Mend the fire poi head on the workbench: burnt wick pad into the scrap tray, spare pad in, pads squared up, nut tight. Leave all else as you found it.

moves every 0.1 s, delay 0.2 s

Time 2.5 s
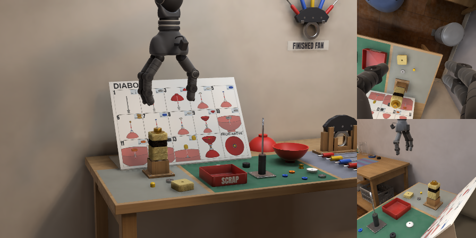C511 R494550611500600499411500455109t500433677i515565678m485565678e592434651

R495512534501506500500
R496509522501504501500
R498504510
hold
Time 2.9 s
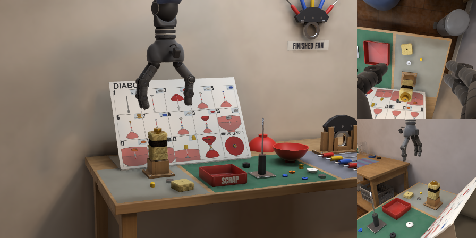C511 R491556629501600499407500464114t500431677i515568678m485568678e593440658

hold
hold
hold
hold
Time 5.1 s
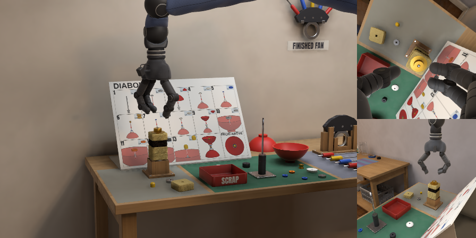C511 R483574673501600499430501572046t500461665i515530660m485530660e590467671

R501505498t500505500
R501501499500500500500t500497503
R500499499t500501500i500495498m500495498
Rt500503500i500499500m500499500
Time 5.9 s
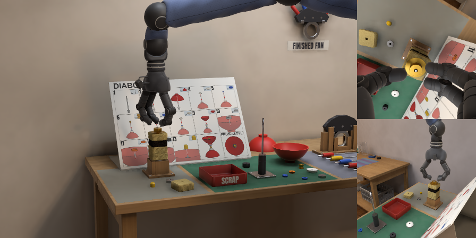C511 R483582674500600500435500576030t500472659i515524660m485524660e589471672

R501504499
R500504499
R500503499
R500503498
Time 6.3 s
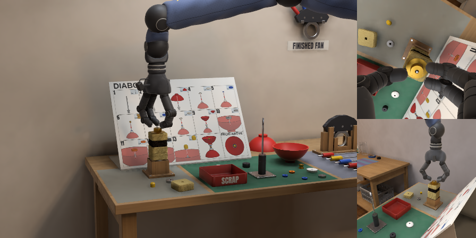C511 R483584674500600500435500576029t500473659i515525660m485525660e589472672

R500504498
R501504498
R501504499
R501504499
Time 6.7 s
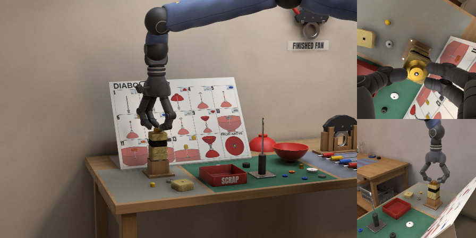C511 R483586674500600500435500576029t500473659i515525660m485525660e589474672

R500504498
R500498498
Ri500501500m500501500
hold
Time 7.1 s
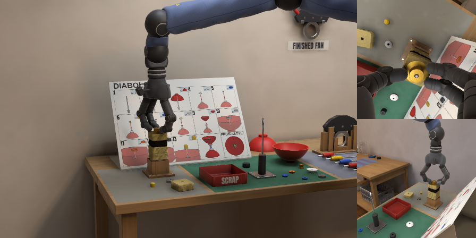C511 R483587674500600500435500576029t500473659i515525660m485525660e589475673

R501499499
hold
hold
R500498498500499500500t500502500i500498500m500498500
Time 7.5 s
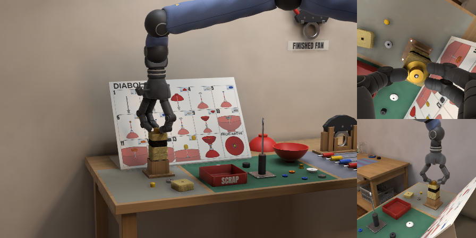C511 R483587674500600500435500576030t500473659i515526660m485526660e589475673

Rt500505500i500495500m500495500
R500498498500499501500
R500499498500499501500t500504500i500495500m500495500
R501499499500498500500t500498500i500495500m500495500
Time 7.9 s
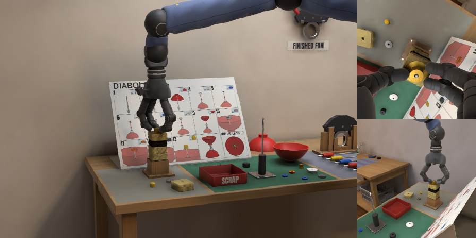C511 R483587674500600500434500576025t500476659i515523660m485523660e589475673

R500499498500497500500i500495500m500495500
R500499498500496500500i500495500m500495500
R500499499500493500500i500495500m500500499
R500498498500489500500i500495500m500501500
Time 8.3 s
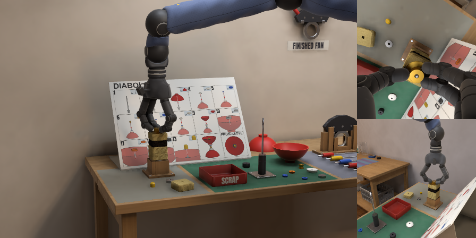C511 R483587674500600500432500573020t500475659i515517660m485518660e589474673

R500498498500485500500t500502500i500500499m500499500
R501498498501477500500t500508497i500497498m500494498
R501499499501469500500t500512494i500494496m500491496e495492492
R501498499500459500500t500513493i500491495m500489495
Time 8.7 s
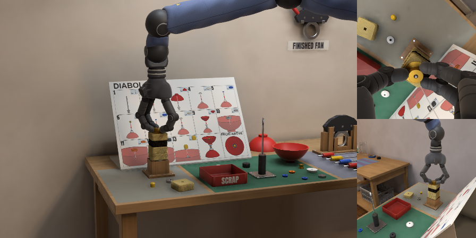C511 R483587674500600499419500559019t500475659i515515660m485518660e589473673

R501498499500452499500t500513493i500489494m500488494e494486487
R501498499500448499500t500514492i500488493m500487493
R500498498500447499500t500515492i500487493e494485485
R500498499500447500500m500487493
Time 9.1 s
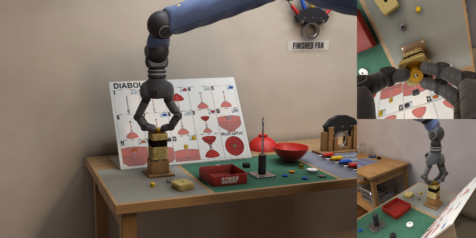C511 R483587674500600500400500500016t500477659i515515660m485517660e589467670

R501498499500448499500e493485483
R501498499501447499500
R500498499501448500500
R500498499501447500500e492486481
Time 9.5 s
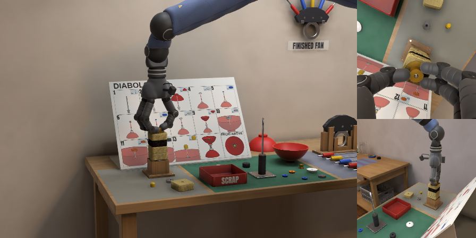C511 R483587674500600499429499430016t500478658i515516660m485517660e588459664

R500498499501448499500
R500498499501449499500
R500498499501451500500e495499492
R501498500501452500500e497504499
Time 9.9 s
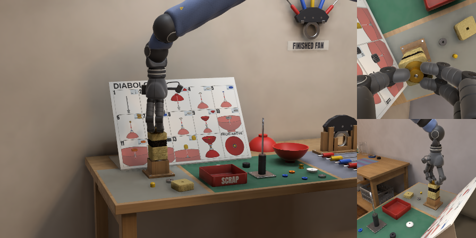C511 R483587674500600499499499400016t500478658i515516660m485517660e585451657

R501498500501452500500e497505500
R500498499501451500500e497504499
R499498498501452501500e497504499
R499498499501452501500e497504499
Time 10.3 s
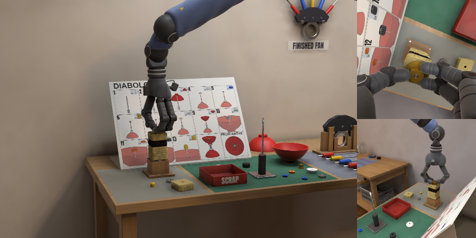C511 R483587674500600499565499424016t500478659i515516660m485517660e585450655

R500498499501452500500e497506500
R500498499501453500500e497506500
R500498498501452500500e498504500
R500498498500452501500e498504501
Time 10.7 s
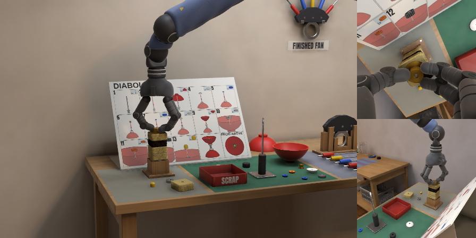C511 R483587674501600499599499485016t500478659i515516660m485517660e585450655

R499498498500451501500e498504501
R500498498500451501500e498505501
R500498498500452500500e499505501
R500498498500452500500e498506502
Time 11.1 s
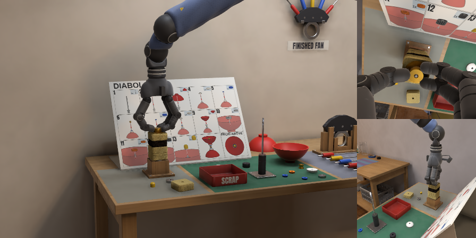C511 R483587674500600500585500553016t500478659i515516660m485517660e585449654

R500498498500452500500e498505501
R500498498500452501500e499505502
R500498498500461501500t500508496i500493496m500492496e499507504
R500498498499481500500t500501500i500499500m500499500
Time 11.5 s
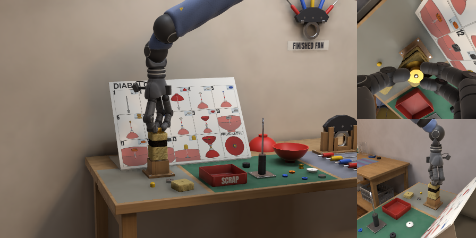C511 R483587674500600500529500596016t500478658i515516660m485517660e584449654

R500498498499507500500t500499500i500501500m500501500e499513509
R500498498500533500500t500497500i500503500m500503500
R501498499500550501500t500496499i500504499m500504499
R501499499500555501500t500495499i500507499m500506499
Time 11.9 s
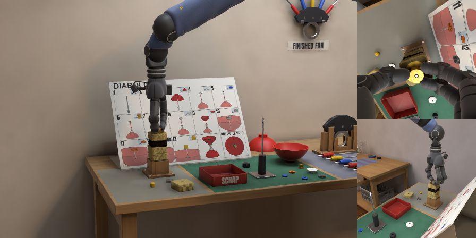C511 R483587674500600500516500599019t500476659i515516660m485518661e585451656

R501498499500556500500t500499500i500507500
R500499498499556500500i500505500m500503500
R500499498500556500500t500502500i500502500
R501499498500556500500
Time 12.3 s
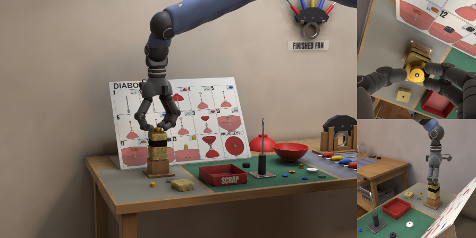C511 R483586674499600500583501556029t500473658i515523660m485524660e587458664

R501499498500556500500t500501500
R501499499500554500500
R500500498500553500500
R500499498500554500500e496521503
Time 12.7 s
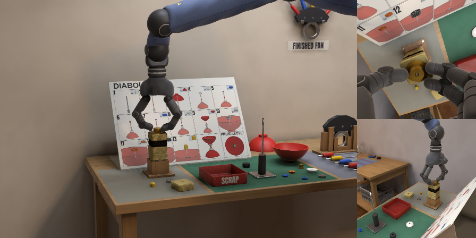C511 R483587674499600500597501477028t500474658i515524660m485524660e589468670

R501499498500553500500
R500498498500551500500
R501499498500551500500
R500499498500551500500
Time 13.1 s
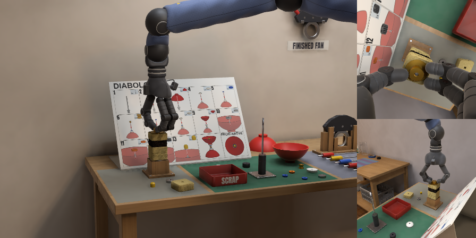C511 R483587674499600500552500415028t500474659i515524660m485524660e590475674

R501499498500550500500e496516500
R500499498500551500500
R500499498500551500500
R501499499500551500500
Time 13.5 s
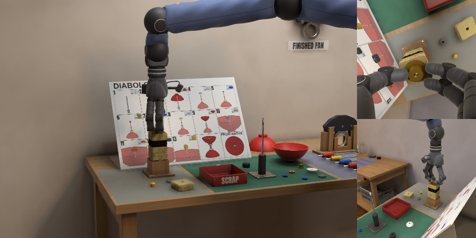C511 R483586674500600500480500402028t500474659i515524660m485524660e590482676

R501499499500549500500e497512499
R500499498500549500500
R500498498500548500500e497503497
R501499498501549500500t500504500i500496500m500496500
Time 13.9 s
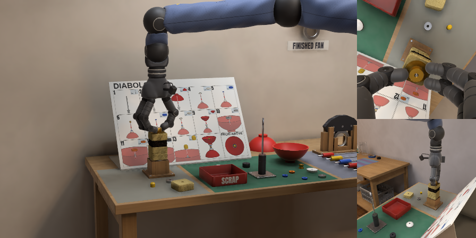C511 R483587674500600500419500441028t500474659i515524660m485524660e590488677

R500498498501549500500t500505500m500495500e498502497
R500500498500548501500i500495500e496503497
R500499499500548501500t500498500i500495500m500495500e496502497
R501499499500548500500i500495500m500495500e497503497
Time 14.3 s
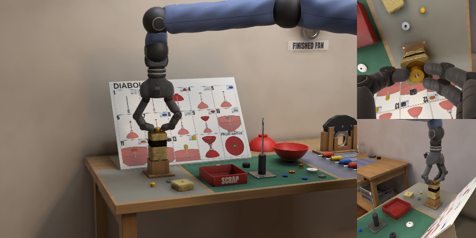C511 R483587674500600500401500510021t500478659i515521660m485521660e590489677

R501499499500539500500t500500499i500499500m500499500
R500499498500520500500t500508496i500496497m500496497
Rt500514493i500493495m500492495e496501496
Rt500514493i500491495m500490495
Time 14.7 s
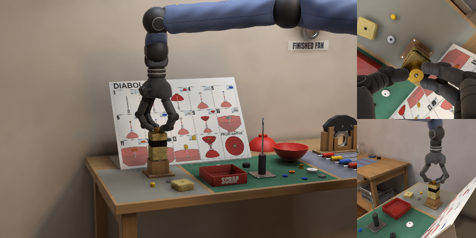C511 R483587674500600500424500565019t500476658i515517660m485518660e590489677

Rt500511495i500492496m500491496
Rt500512494i500490495m500489495
R501498499500500500500i500489495
R501498499500498500500t500512494
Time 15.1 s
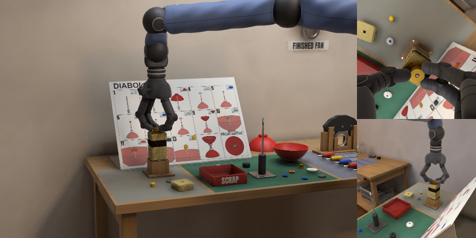C511 R483587674500600500425500566016t500479658i515518659m485518660e590488677

R501498498500481500500t500511495i500490495m500490495e496493495
R501498498500462500500t500509496i500491496m500491496
R500498498500451499500i500492496
R500499499500449499500t500508497m500492496e494488491
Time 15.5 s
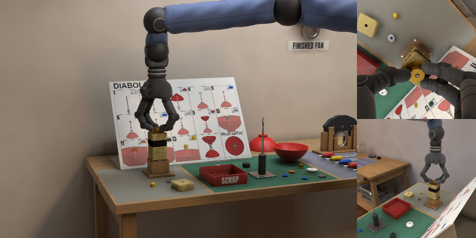C511 R483587674499600500414499551016t500479658i515518660m485518660e590487677

R500499499500448499500
R501499499500449499500t500507497
R501499499500449500500i500493497
R500499499500448500500m500493497e496485491
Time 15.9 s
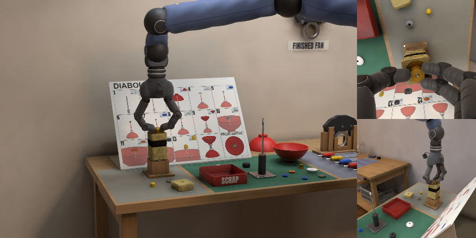C511 R483587674500600500402500478016t500479658i515518659m485518660e590480675

R500499499500447499500
R500498498501446499500
R500499498500447500500
R500499499500447500500e496485489
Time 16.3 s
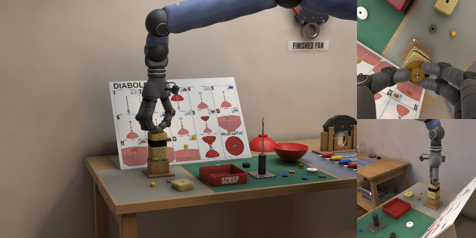C511 R483587674500600500445500416016t500479658i515518659m485518660e589473672

R501499499500447500500
R500499498501445500500
R500498498501444500500
R500499498501444500500e493483483
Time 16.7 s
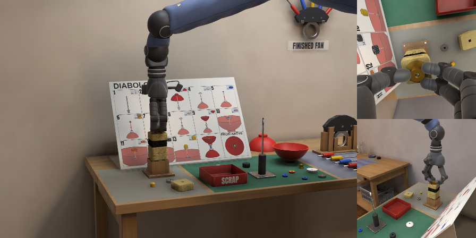C511 R483587674500600499521499402016t500479658i515518660m485518660e588465668

R500499499501445500500
R500498499501443500500
R500498499500445500500
R501498499500448500500
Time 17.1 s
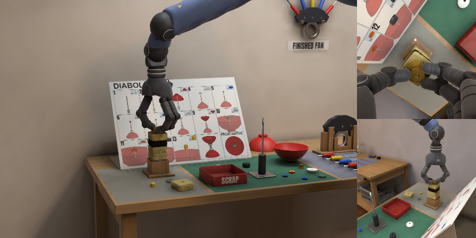C511 R483587674500600500587500450016t500479658i515518660m485518660e587457662

R501498499500450500500
R500498498500451501500e496497493
R500498498500452501500e498504500
R500498499500451500500e498506501
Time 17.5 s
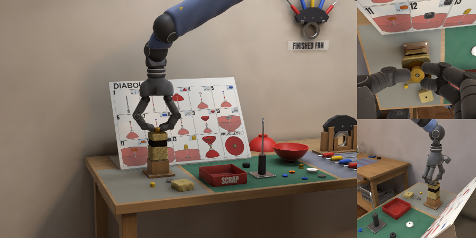C511 R483587674501600500597499525016t500479658i515518660m485518660e585450654

R500498499501451500500e497506501
R500498499501452500500e498505501
R501498498500452500500e498505501
R500498498500452500500t500506498i500494497m500494497e498506501
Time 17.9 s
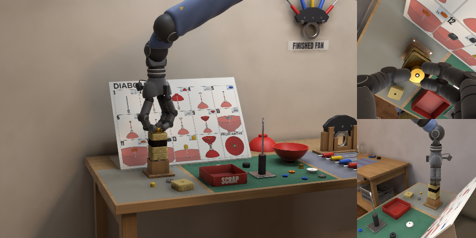C511 R483587674500600500556500583016t500479658i515518660m485518660e585449654

R500498499500467500500t500502499i500497499m500497499
R500499499500490500500t500499500i500501500m500501500e499510505
R500499499500518500500t500498500i500502500m500502500
R501499499500542500500t500497500i500504500m500503500
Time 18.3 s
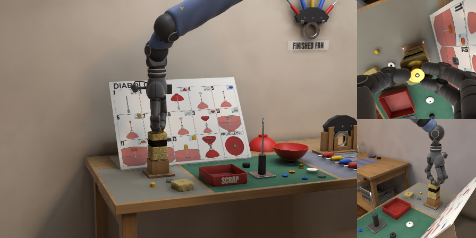C511 R483587674500600500504500600017t500479658i515518660m485518660e585449654

R501498499500553500500t500496500i500505500m500504500
R501499498500556500500
R500498498500556501500t500499500i500503500m500503500
R501499498500556500500
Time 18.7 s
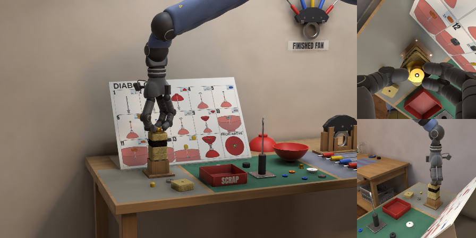C511 R483586674500600500560500580024t500475659i515522660m485522660e587455661

R501499499500556500500
R500499498500556500500
R500499498500555500500
R500499498500554500500
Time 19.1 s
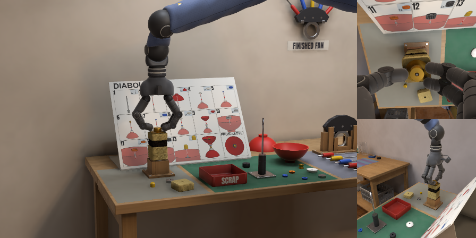C511 R483586674499600500600501510027t500474659i515524660m485524660e589464668

R501500498500553500500
R501499498500553500500e496519503
R500499498500553500500
R500499498500552500500
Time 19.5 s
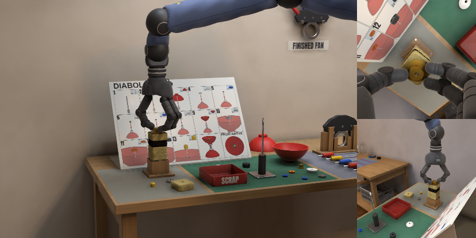C511 R483586674499600499576500435027t500474659i515524660m485524660e590473673

R501499499500551500500
R501499499500551500500
R501499498500551500500
R500499498500551500500e496515499
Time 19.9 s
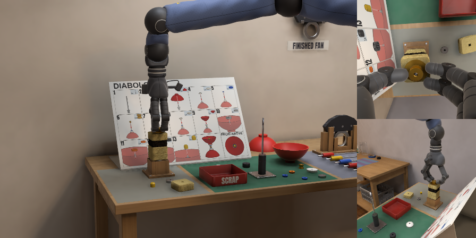C511 R483586674499600500510500400027t500474659i515524660m485524660e590480675

R500499498500551500500
R500498498500549500500
R501499498500549500500e497512499
R500499498500548500500e496507497
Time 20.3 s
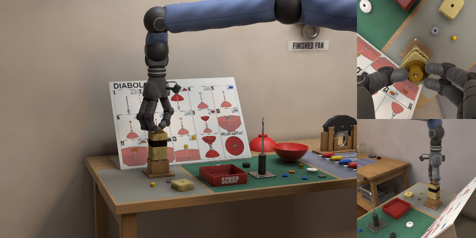C511 R483586674499600500439499421027t500474659i515524660m485524660e590485677

R500498498500548500500e495505496
R500499498500549500500t500506500i500495500m500494500e496503496
R501499499500549500500t500502500e497502497
R501499499500548500500i500495500e497502497
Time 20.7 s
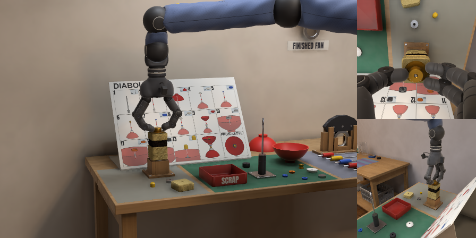C511 R483586674500600499402500481027t500474659i515524660m485524660e590488677

R500499499501548500500i500495500m500494500e498502497
R500499498501547500500i500495500m500494500e496503496
R500499498500533500500i500495500m500499499
R500499498500513500500t500502500i500499500m500499499
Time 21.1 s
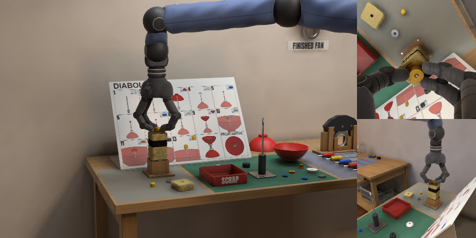C511 R483587674500600500414500550019t500476659i515518660m485517661e590488677

Rt500505498i500499499m500496498
Rt500507497i500497498m500494497
R501499498500498500500
R501499498500483500500t500507497i500495498m500492497e498492496
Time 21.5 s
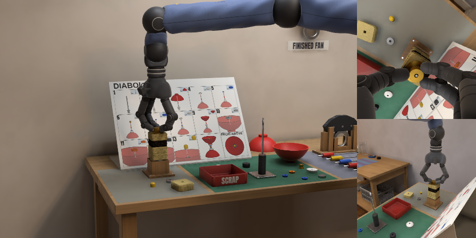C511 R483587674500600500426500567017t500477659i515516660m485517661e590488677

R501498499500463500500
R500498498500452500500t500507497
R500499498500449500500t500508496i500494497m500491496e497489494
R500499499500448500500t500509496i500493497
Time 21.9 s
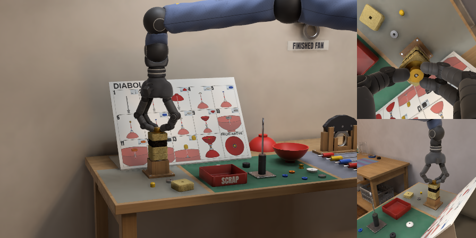C511 R483587674500600500407500537017t500477659i515516660m485517661e590485676

R501499499500448499500
R501498499500448499500e495488491
R500498499500448499500
R500499499500447500500
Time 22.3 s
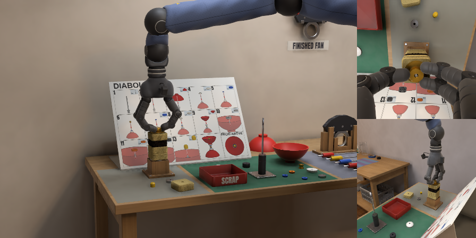C511 R483587674500600500407500462016t500477659i515516660m485516661e590479675

R500499498500446500500e495484489
R501499499501447500500
R500498499501447500500
R501499499501447499500
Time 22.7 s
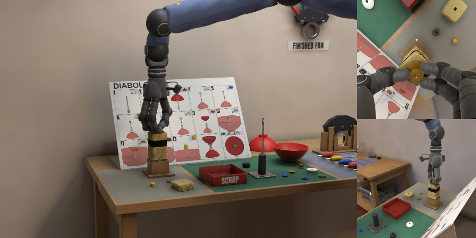C511 R483587674499600499462499408016t500477659i515516660m485516661e589471672

R500499499501446499500e494485485
R500498499501445500500
R500499499500444500500
R500499499500444500500e493483482
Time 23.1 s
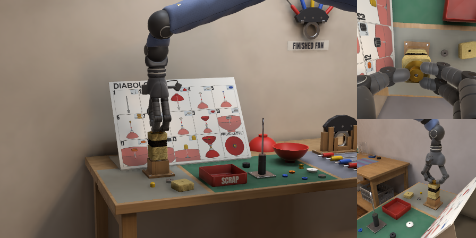C511 R483586674500600500539500408016t500477659i515516660m485516661e588463667

R500499499501444500500
R500498498501445500500
R500498498501447501500
R500498499500449501500
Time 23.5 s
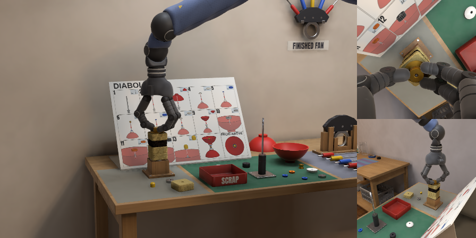C511 R483587674501600500594499467016t500477659i515516660m485516661e586454660

R501498499500451500500e496499494
R500498498500452500500e498505500
R500498498500451500500e498506502
R500498498500451500500e498506501
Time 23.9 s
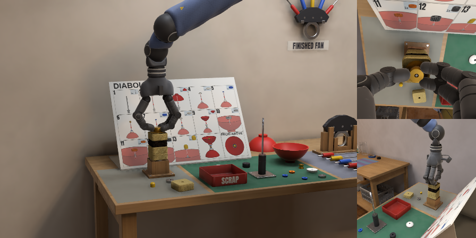C511 R483587674500600500591500540016t500478659i515516661m485516661e585449654

R500498498500451500500e498506501
R500498499500452500500e499505501
R500498499500452500500t500508496i500494496e498505501
R500498499500466500500t500504498i500497498m500496498e498507503
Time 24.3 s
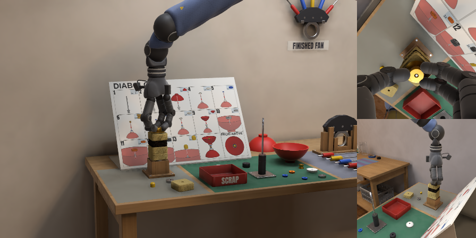C511 R483586674500600500542500591016t500478659i515516661m485516661e585449654

R500498498500487500500t500499500i500501500m500501500
R501498498500515500500t500498500i500502500m500502500
R501498499500539500500t500497500i500503500m500503500e501522516
R500498499500552501500t500496500i500504500m500504500
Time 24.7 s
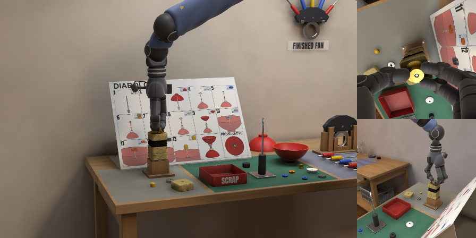C511 R483586674500600500507500600018t500477659i515517661m485517662e585449655

R501500499500556500500t500496500i500507500m500507499
R500499498500557500500t500499500
R500499497500556500500t500501500m500503499
R501498498500555500500
